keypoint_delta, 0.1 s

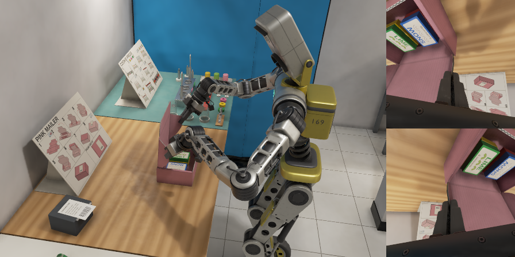R -29 929 1580, -59 76 -26, 44 3 -90, 2. L -71 929 1301, -49 77 42, -68 -4 -73, 2. Base. Camera 1099, 2 52 85, 100 -3 0

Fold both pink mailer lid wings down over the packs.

R513503460492499540478498545 L525504533480497466465496465 B500500500
